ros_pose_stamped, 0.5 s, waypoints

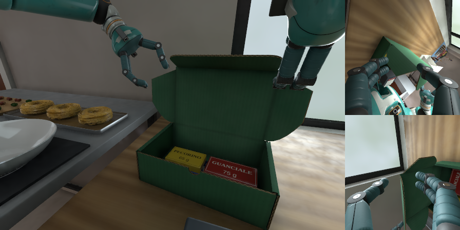R 520 -45 253, 85 -7 -53, -53 4 -85, 58, tips 0 -39 145, 12 36 147, -12 36 147. L 589 246 211, -6 -71 -70, 49 -63 60, 60, tips 0 40 145, 12 -38 147, -12 -38 147. Base. Head 21 21. Camera 194 34 260, 87 34 -36, 37 -93 0
right_pose: {position: {x: 0.5203, y: -0.0453, z: 0.2526}, orientation: {x: -0.594, y: 0.641, z: -0.357, w: 0.329}}
right_gripper: {position: 0.0579}
right_thumb: {thumb_x: 0.0000, thumb_y: -0.0388, thumb_z: 0.1454}
right_index: {index_x: 0.0115, index_y: 0.0361, index_z: 0.1471}
right_middle: {middle_x: -0.0115, middle_y: 0.0363, middle_z: 0.1471}
left_pose: {position: {x: 0.5895, y: 0.2460, z: 0.2106}, orientation: {x: 0.896, y: 0.222, z: -0.123, w: 0.366}}
left_gripper: {position: 0.0602}
left_thumb: {thumb_x: 0.0000, thumb_y: 0.0396, thumb_z: 0.1454}
left_index: {index_x: 0.0115, index_y: -0.0379, index_z: 0.1466}
left_middle: {middle_x: -0.0115, middle_y: -0.0376, middle_z: 0.1468}
base: {forward: 0.0000, left: 0.0000, turn_left: 0.000}
head: {pan: 0.374, tilt: 0.367}

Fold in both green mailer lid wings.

right_pose: {position: {x: 0.5156, y: -0.1146, z: 0.2568}, orientation: {x: -0.594, y: 0.642, z: -0.357, w: 0.328}}
right_gripper: {position: 0.0606}
right_thumb: {thumb_x: 0.0000, thumb_y: -0.0390, thumb_z: 0.1459}
right_index: {index_x: 0.0115, index_y: 0.0385, index_z: 0.1470}
right_middle: {middle_x: -0.0115, middle_y: 0.0377, middle_z: 0.1463}
left_pose: {position: {x: 0.5893, y: 0.2460, z: 0.2096}, orientation: {x: 0.896, y: 0.222, z: -0.123, w: 0.365}}
left_gripper: {position: 0.0607}
left_thumb: {thumb_x: 0.0000, thumb_y: 0.0397, thumb_z: 0.1453}
left_index: {index_x: 0.0115, index_y: -0.0377, index_z: 0.1466}
left_middle: {middle_x: -0.0115, middle_y: -0.0371, middle_z: 0.1468}
base: {forward: -0.0001, left: 0.0001, turn_left: 0.000}
head: {pan: 0.372, tilt: 0.368}
